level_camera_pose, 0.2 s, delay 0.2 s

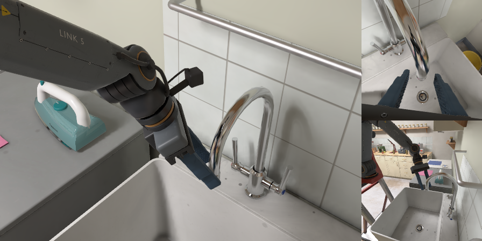R 52 592 569, 51 86 9, 17 0 -99, 55. Camera 1685, 0 64 77, 100 0 0
R513648392551586509517500401055

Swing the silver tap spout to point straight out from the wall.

R494639385545588516534500406055
